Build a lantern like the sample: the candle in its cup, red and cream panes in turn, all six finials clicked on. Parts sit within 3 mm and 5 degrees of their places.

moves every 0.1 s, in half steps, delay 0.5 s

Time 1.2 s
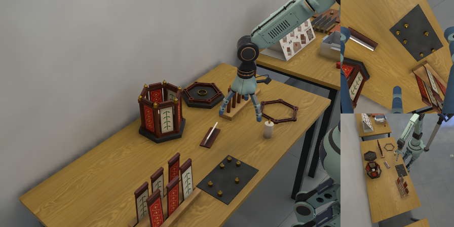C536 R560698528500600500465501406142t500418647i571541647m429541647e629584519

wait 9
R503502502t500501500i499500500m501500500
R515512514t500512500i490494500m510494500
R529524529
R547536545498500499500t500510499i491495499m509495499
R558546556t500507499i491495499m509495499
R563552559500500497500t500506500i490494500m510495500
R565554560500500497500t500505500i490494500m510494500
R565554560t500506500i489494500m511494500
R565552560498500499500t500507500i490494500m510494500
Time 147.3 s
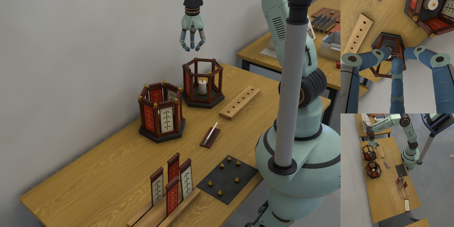C536 R518666602501600504415498553014t500479646i518510647m497502642e573578537

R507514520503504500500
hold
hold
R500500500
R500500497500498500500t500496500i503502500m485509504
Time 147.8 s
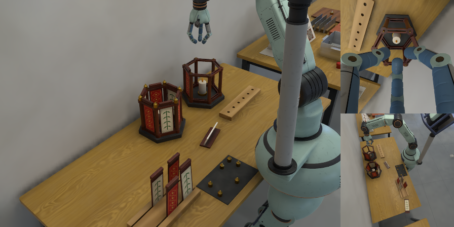C536 R526670626501600504424498565014t500479646i518510647m497502642e571587552

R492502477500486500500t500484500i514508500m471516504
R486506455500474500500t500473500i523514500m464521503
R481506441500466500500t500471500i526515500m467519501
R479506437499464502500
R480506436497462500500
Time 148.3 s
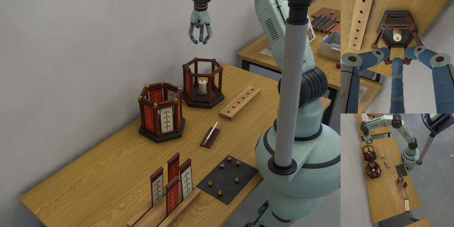C536 R527672629501600505425498566014t500479646i518510647m497502642e571588554

R480508436498462499500t500497500
R480508436500462500500i502501500
R479506435498462499500
R480506436497460500500
R480508436497462500500
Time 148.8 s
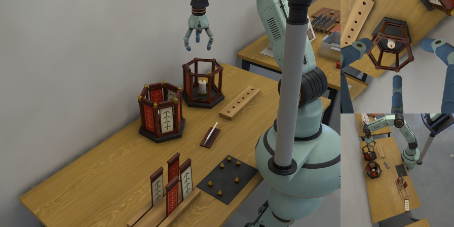C536 R523673617500600505412497547088t500447647i544526647m456526647e572583547

R480508436500462500500
R479508435498462499500
R479508437498462499500
R479508437498462499500
R480508436497462500500
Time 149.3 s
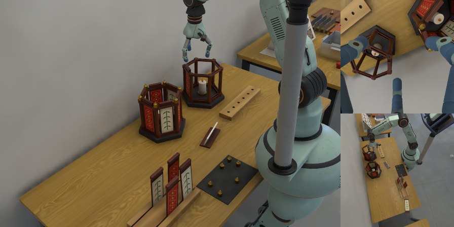C536 R518675600499600504401498512095t500444647i548528647m452528647e572579538

R480508436499462502500
R479508437500462500500
R479508437498462499500
R479508437498462499500
R480508436498462499500
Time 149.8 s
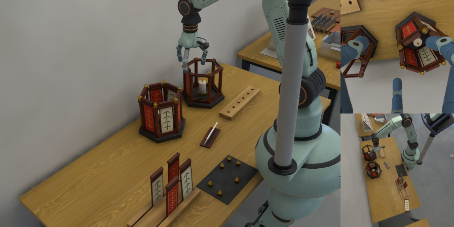C536 R512678582499600503403499476095t500444647i548528647m452528647e573576530

R480508436498462499500
R479508437499462502500
R479508437499462502500
R480510436498462499500
R480510436498462499500
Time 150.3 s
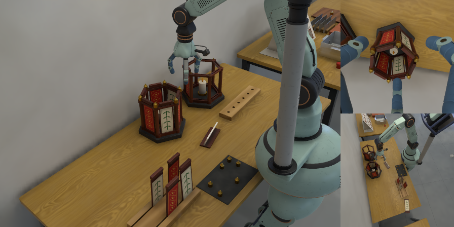C536 R506680565498600502418499443095t500444647i548528647m452528647e572574525

R479510437500462500500
R479508437500462500500
R480510436498462499500
R480510436498462499500
R479510437500462500500
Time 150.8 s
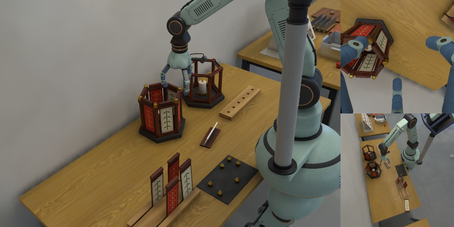C536 R501682548498600501443500418095t500444647i548528647m452528647e571574520

R479510437500462500500
R480512436498462499500
R479514437498462499500
R481514438500464500500
R483516445499468502500
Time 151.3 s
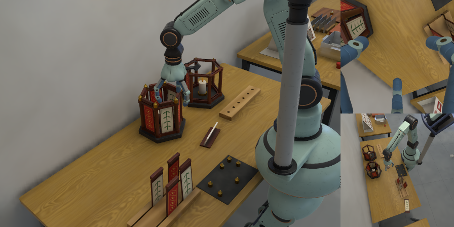C536 R495685530499600500476500403095t500444647i548528647m452528647e567575515

R486516455499474502500
R491510476500484500500
hold
R500500500
hold
